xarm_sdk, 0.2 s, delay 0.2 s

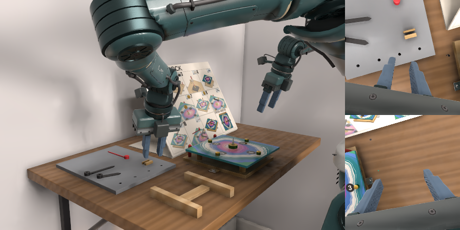R 366 -229 133, 32 0 -95, 6 -100 2, 76. L 441 230 70, 31 -14 -94, -41 -91 0, 27. Base. Camera -147 773 354, 67 -71 -23, -72 -69 0
right.set_servo_cartesian([365.8, -229.2, 133.1, 178.8, -18.9, 3.6])
right.set_gripper_position(587)
left.set_servo_cartesian([441.2, 229.9, 69.9, -180.0, -19.8, -24.1])
left.set_gripper_position(212)
base.move(0.0, 0.0, 0.0)

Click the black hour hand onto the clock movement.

left.set_servo_cartesian([496.6, 322.2, 64.4, -179.9, -20.5, -21.9])
base.move(0.0, 0.2, 0.0)
